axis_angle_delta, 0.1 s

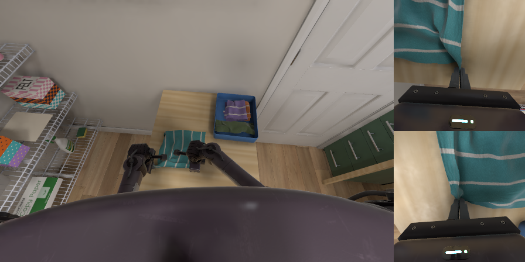R 363 -7 781, 0 0 -100, 99 -14 0, 2. L 369 220 780, 1 0 -100, -99 14 -1, 2. Base. Camera 120 -2 1589, 49 -2 -87, -4 -100 0

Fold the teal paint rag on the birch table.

right position: 0.0 -0.1 -0.4; rotation: -0.13 -0.99 0.01 0.5; gripper: 0.0
left position: -0.1 -0.1 -0.1; rotation: -0.15 -0.99 0.00 2.5; gripper: 0.0
base: 0.0 0.0 0.0
